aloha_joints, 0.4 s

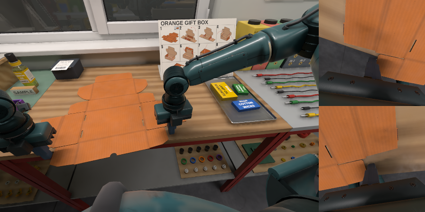R joints 114 38 -124 119 98 -66 77, 385 -154 812, 0 -1 -100, -6 -100 1, 0. L joints 98 58 -106 115 89 -81 53, 411 251 812, 0 1 -100, -6 -100 -1, 0. Torso joints 276. Base. Camera 108 -25 1210, 70 -21 -68, -29 -96 0
[1.711, 1.016, -1.847, 2.003, 1.562, -1.406, 0.918, 0.00, 1.987, 0.666, -2.165, 2.071, 1.715, -1.148, 1.337, 0.00, 0.276, 0.000, 0.000, 0.000]

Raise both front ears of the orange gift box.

[1.721, 0.996, -1.830, 2.008, 1.578, -1.425, 0.941, 0.00, 1.992, 0.641, -2.137, 2.065, 1.739, -1.157, 1.353, 0.00, 0.276, 0.000, 0.000, 0.001]
